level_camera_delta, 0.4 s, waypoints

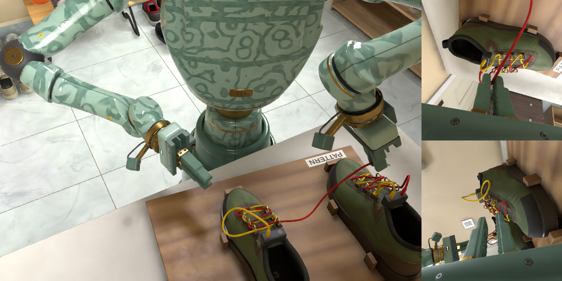R -8 726 532, 67 9 -74, -3 99 10, 14. L 297 617 494, 43 90 -8, -29 23 93, 6. Base. Camera 862, 0 75 66, 100 -1 0

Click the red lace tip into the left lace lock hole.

R500500500 L427513400498512542494
